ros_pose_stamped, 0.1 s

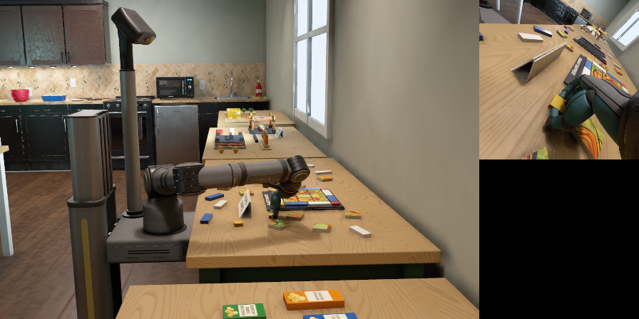R 410 -56 1, -24 0 -97, -1 100 0, 13, tips 14 22 91, 14 57 92, 5 37 62. Base. Camera 252 -1536 476, 4 98 -19, 100 -4 -1
pose: {position: {x: 0.4100, y: -0.0557, z: 0.0012}, orientation: {x: 0.007, y: -0.992, z: -0.001, w: 0.123}}
gripper: {position: 0.0125}
thumb: {thumb_x: 0.0144, thumb_y: 0.0218, thumb_z: 0.0908}
index: {index_x: 0.0142, index_y: 0.0574, index_z: 0.0916}
middle: {middle_x: 0.0053, middle_y: 0.0365, middle_z: 0.0620}
base: {forward: 0.0000, left: 0.0000, turn_left: 0.000}

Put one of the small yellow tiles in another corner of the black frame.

pose: {position: {x: 0.4098, y: -0.0553, z: 0.0059}, orientation: {x: 0.007, y: -0.992, z: -0.001, w: 0.123}}
gripper: {position: 0.0000}
thumb: {thumb_x: 0.0146, thumb_y: 0.0251, thumb_z: 0.0890}
index: {index_x: 0.0148, index_y: 0.0536, index_z: 0.0902}
middle: {middle_x: 0.0053, middle_y: 0.0365, middle_z: 0.0595}
